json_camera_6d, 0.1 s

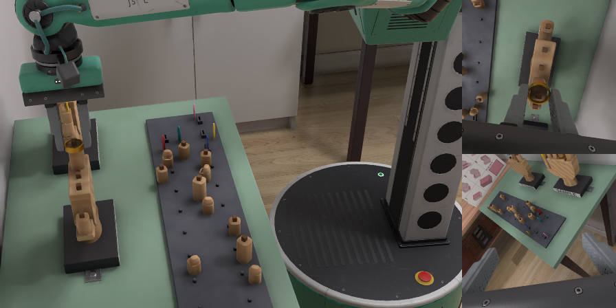R -63 -396 1351, -23 93 -29, -80 -1 61, 110. L -236 -22 997, 3 86 52, -98 13 -15, 28. Base. Camera 787, 0 -79 -62
{"right": {"position": [-0.063, -0.396, 1.351], "rotation": [-0.559, -0.369, -0.743, -0.796, -0.015, 0.606], "gripper": 0.110}, "left": {"position": [-0.236, -0.022, 0.997], "rotation": [0.197, 0.501, -0.843, -0.980, 0.129, -0.152], "gripper": 0.028}, "base": [0.000, 0.000, 0.000]}

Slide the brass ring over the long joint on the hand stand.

{"right": {"position": [-0.063, -0.396, 1.351], "rotation": [-0.559, -0.369, -0.743, -0.795, -0.015, 0.606], "gripper": 0.110}, "left": {"position": [-0.234, -0.011, 1.004], "rotation": [0.199, 0.562, -0.803, -0.980, 0.127, -0.153], "gripper": 0.000}, "base": [0.000, 0.000, 0.000]}
